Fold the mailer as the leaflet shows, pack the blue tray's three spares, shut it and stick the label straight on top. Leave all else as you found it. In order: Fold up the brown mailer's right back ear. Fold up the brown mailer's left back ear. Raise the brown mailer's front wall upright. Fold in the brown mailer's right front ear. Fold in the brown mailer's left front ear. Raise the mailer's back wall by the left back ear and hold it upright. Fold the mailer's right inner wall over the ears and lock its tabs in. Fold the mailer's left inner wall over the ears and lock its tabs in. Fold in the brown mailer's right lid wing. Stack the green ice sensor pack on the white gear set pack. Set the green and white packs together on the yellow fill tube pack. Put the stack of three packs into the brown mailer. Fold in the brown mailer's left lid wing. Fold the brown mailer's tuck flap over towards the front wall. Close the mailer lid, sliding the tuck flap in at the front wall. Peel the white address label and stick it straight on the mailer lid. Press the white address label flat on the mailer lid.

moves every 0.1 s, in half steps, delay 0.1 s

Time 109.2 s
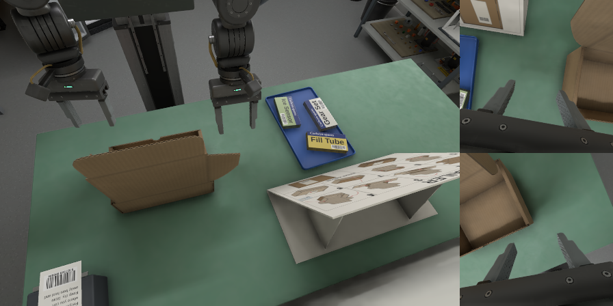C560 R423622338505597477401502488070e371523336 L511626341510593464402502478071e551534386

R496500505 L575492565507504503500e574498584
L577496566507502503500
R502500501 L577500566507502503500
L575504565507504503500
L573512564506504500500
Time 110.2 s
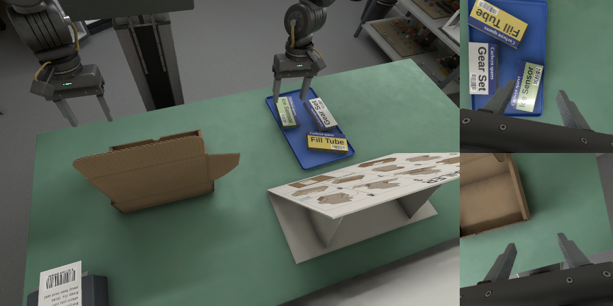C560 R422622339505597477403500477070e370523336 L549636374504597475401500485071e584547432

L509514510502500501500
hold
hold
hold
hold
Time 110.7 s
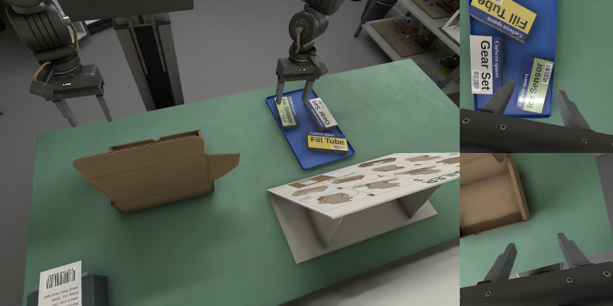C560 R421622339505597477403500477070e370523336 L552640376503597476401500485071e585551437

R501498503 L501498503
R499498504
hold
R500500500
hold
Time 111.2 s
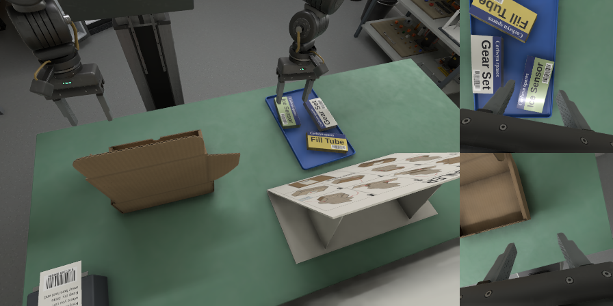C560 R421622340505597477403500477070e370522336 L552639376503597476401500485071e585551437

hold
L499522502
L499544502501498498500
L500556500
L501554498
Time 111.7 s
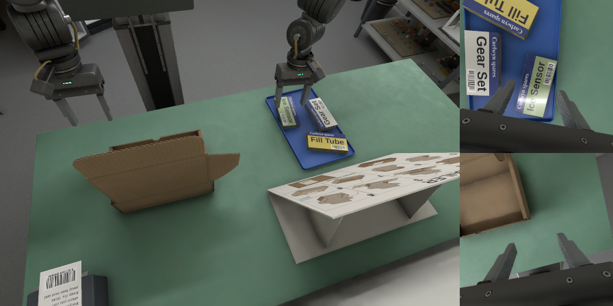C560 R422622340505597477403500477070e370523336 L552646376504597476401500484071e585553435

L502538501
L499520502
hold
hold
hold
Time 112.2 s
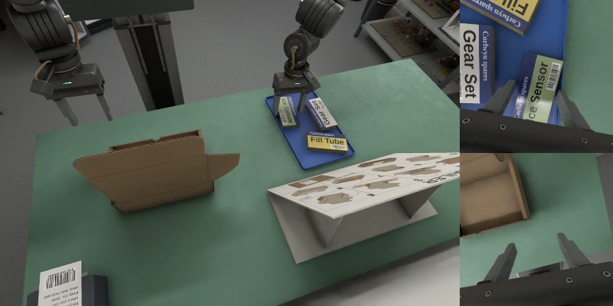C560 R422622340505597477403500477070e370522336 L552652376504597476401500484071e585557433

R500500500 L500502500500500500497
hold
hold
L502502501500500500497
hold
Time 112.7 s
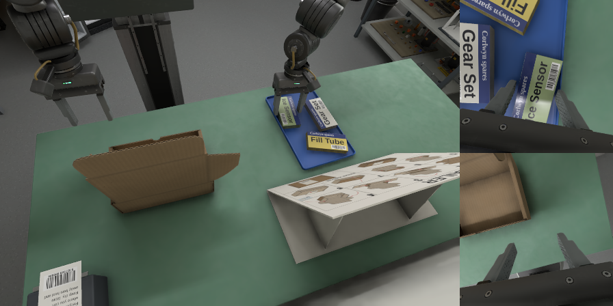C560 R421622340505597477403500477070e370523336 L552652376504597476401500484065e585557434

L502502501501500498497
hold
L500502500500500500497
hold
L502502501500498500497
